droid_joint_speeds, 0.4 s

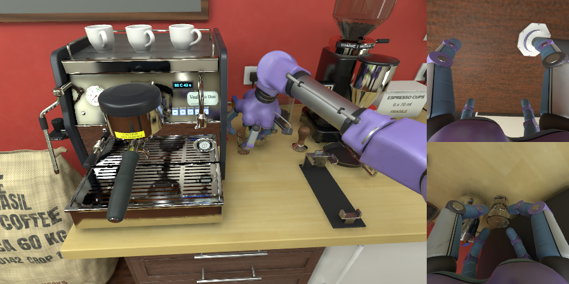R joints 65 28 31 37 -88 -33, 813 -649 991, 37 -18 -91, 78 59 20, 67, tips 0 -43 178, 43 0 179, 0 43 179, -43 0 179. L joints -1 137 118 -70 81 -93, 444 406 1199, 0 0 -100, 0 -100 0, 195, tips 0 110 179, 110 0 179, 0 -110 179, -110 0 179. Camera 489 -79 1410, 52 -63 -57, -78 -63 0

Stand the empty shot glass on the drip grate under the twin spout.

[-0.01, -0.01, -0.05, -0.03, 0.07, -0.03, 0.66, 0.000, 0.000, 0.000, 0.000, 0.000, 0.000, 0.000, 0.000, 0.000, 0.000, 0.000, 0.000, 0.00, 0.00, 0.00, 0.00, 0.00, 0.00, 0.00, 0.000, 0.000, 0.000, 0.000, 0.000, 0.000, 0.000, 0.000, 0.000, 0.000, 0.000, 0.000]
